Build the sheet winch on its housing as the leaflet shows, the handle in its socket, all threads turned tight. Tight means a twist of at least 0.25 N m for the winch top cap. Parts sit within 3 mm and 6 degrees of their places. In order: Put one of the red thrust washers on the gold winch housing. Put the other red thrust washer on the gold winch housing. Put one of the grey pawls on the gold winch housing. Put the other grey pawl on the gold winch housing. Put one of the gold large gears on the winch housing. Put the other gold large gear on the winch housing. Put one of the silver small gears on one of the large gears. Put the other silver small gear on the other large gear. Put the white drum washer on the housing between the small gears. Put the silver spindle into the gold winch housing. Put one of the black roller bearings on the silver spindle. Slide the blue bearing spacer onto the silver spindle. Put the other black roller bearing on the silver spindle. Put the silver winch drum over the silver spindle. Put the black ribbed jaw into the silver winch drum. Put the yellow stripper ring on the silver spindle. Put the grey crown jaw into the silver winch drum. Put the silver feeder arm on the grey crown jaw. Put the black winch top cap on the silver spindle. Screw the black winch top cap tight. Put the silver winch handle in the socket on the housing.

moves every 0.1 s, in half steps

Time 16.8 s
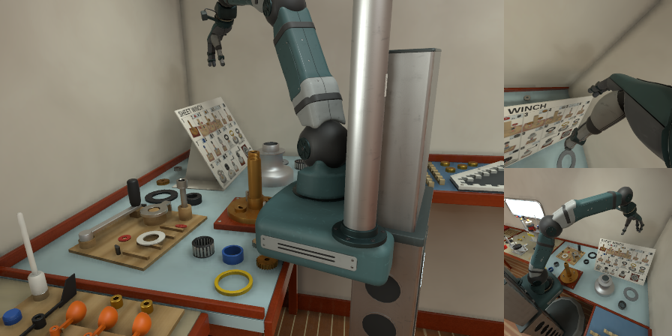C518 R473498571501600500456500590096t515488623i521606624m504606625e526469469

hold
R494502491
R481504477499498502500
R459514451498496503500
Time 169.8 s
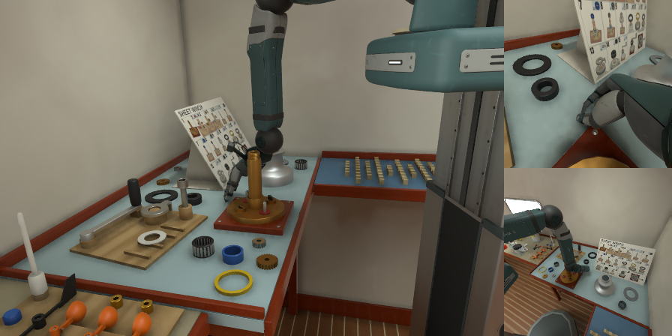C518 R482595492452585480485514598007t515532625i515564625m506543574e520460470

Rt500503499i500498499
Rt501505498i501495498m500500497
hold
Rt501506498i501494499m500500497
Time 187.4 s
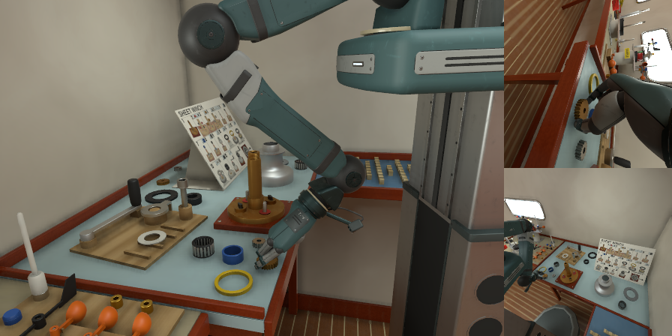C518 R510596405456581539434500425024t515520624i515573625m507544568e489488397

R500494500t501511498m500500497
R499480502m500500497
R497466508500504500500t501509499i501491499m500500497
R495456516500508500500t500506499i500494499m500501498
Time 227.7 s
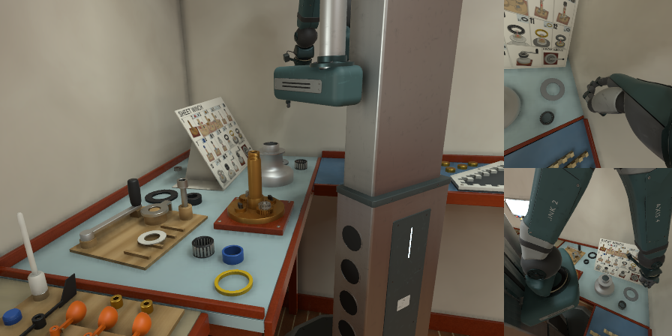C518 R548537579515596476468528591000t533578595i529610621m505540564e561402523

hold
hold
R482492503500496500500
R461482502497492501500
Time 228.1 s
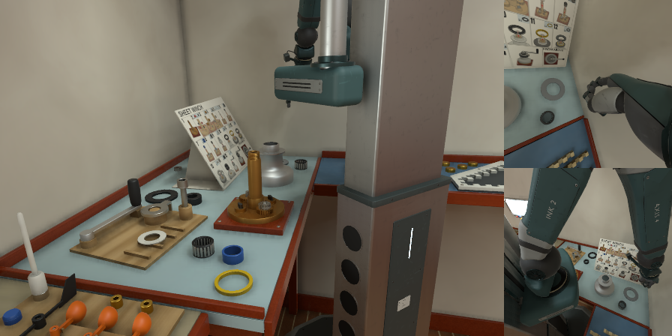C518 R547536578515596477467527590000t533578595i529610621m505540564e561402522

R426468506496486500500
R398456510493480500500
R379448510493476500500
R370446505491476499500
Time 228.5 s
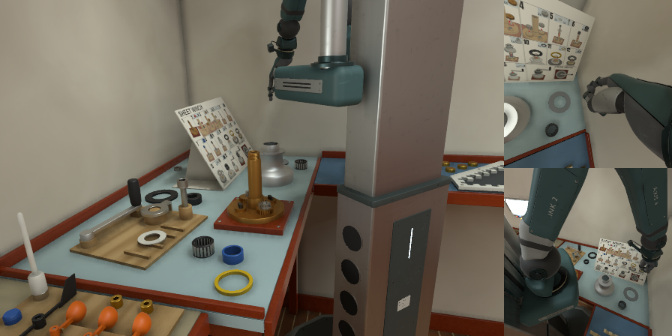C518 R528528580519595475455531584000t533578595i529610621m505540564e555401519

R365446501492476497500
R365452499492476497500
R364460496492478497500
R360470491490480496500
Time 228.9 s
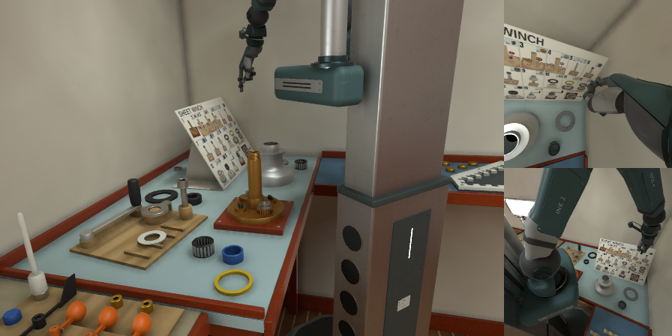C518 R502518581525593473442537573000t533578595i529610621m505540564e546403518

R359484488491480495500
R359500486491480495500
R362522483491482495500
R369544480493484493500
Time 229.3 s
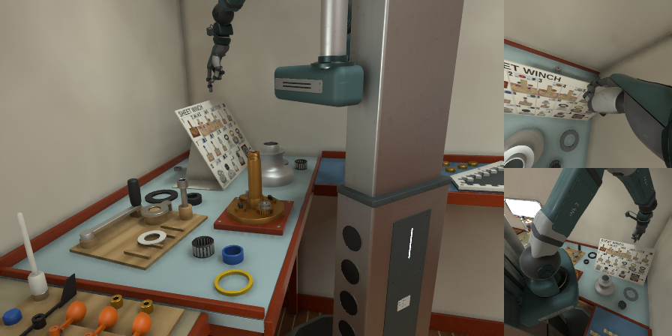C518 R477516579532590471435543563000t533578595i529610621m505540564e530413523

R381568480494486494500
R392588480494488494500
R408604481494492494500
R422616482496494495500
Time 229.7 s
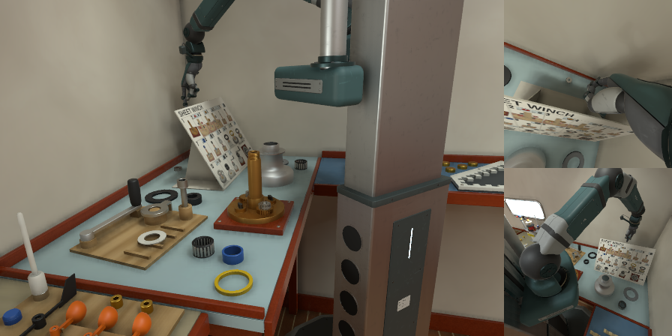C518 R451534574541586469432551553000t533578595i529610621m505540564e513434528

R437624484497494498500
R449628487498496499500
R462630489498498499500
R472624492498498499500
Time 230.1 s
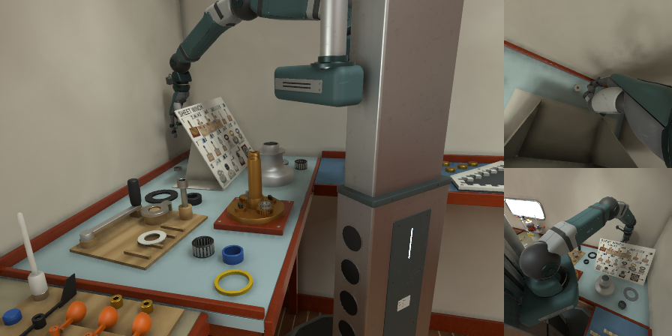C518 R439559571544584469432554549000t533578595i529610621m505540564e502460530

R484598495
R494566499
R499530502
R501510503
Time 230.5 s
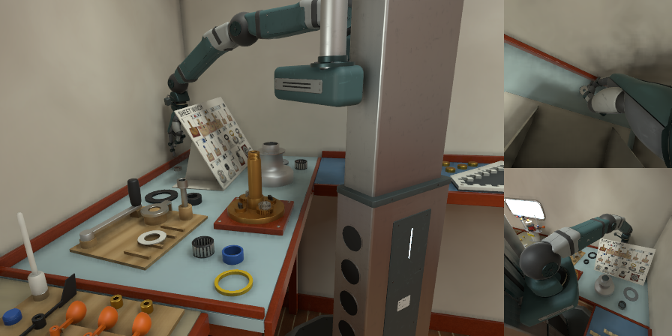C518 R437574570545584469432555548000t533578595i529610621m505540564e500475530

hold
hold
R503514502
R506528501500502500500
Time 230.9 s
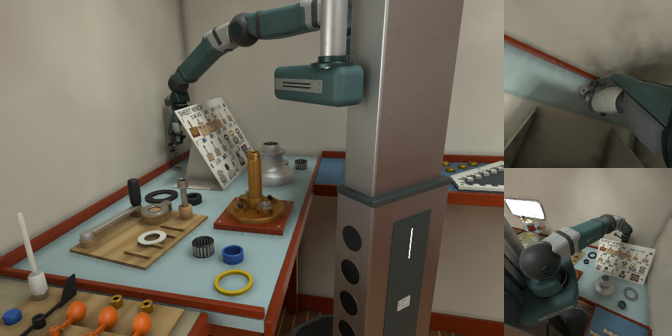C518 R437575571544584469431554549000t533578595i529610621m505540564e501476530

R508540503
R508544503
R507542500
R504536500
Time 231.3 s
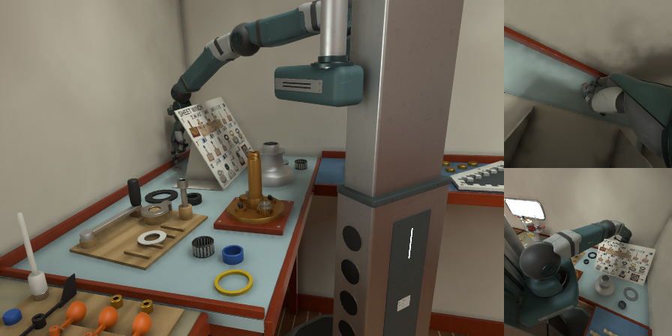C518 R439584571544584468432554549000t533578595i529610621m505540564e501483530

R502526501
R503520499
R501514491
R501512479498498496500
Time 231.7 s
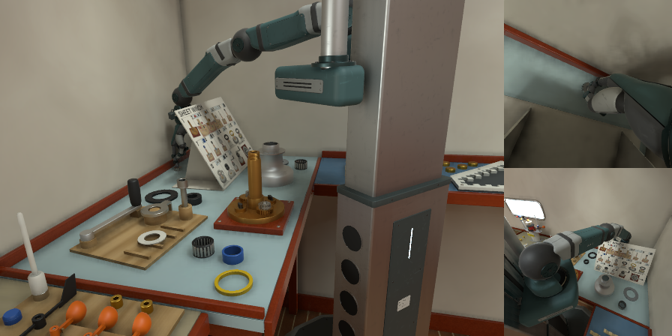C518 R438586571543585469431553550000t533578595i528607622m505540564e501486530

R498512461498494496500i500503499
R498512447498492496500i501504499
R496512439496490495500i502504498
R495512436497488493500i503504498
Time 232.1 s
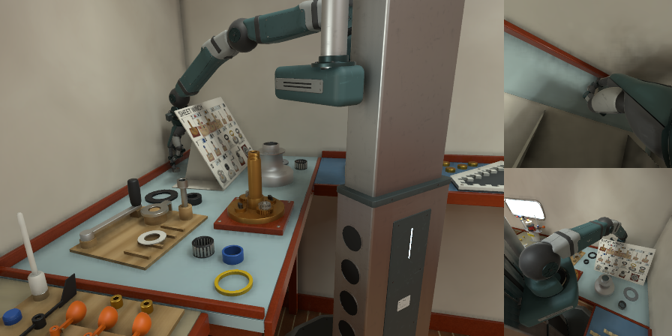C518 R436586563543586471429552547000t533578595i526609622m505540564e499479527

R494512437497488493500i504504498
R490504440498490496500i501501500
R491496443499490497500i500499501
R491498443498490499500i499498501
